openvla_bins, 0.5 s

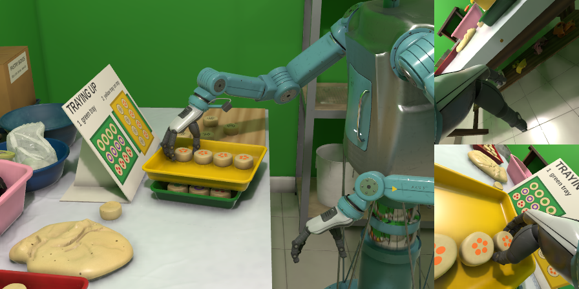R -97 26 1499, 1 92 38, -88 19 -44, 54, tips 15 11 125, 21 80 126, 4 81 126. L 253 271 1286, 1 92 39, 100 -3 3, 96, tips 15 12 123, 21 -106 124, 4 -106 125. Base. Camera 1449, -1 -92 -39

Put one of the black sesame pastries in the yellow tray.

128 123 126 128 128 128 172 128 128 128 128 129 127 128 129 128 128 128 128 128 128 128 255 128 128 128 128 128 128 128 128 128 128 128 128
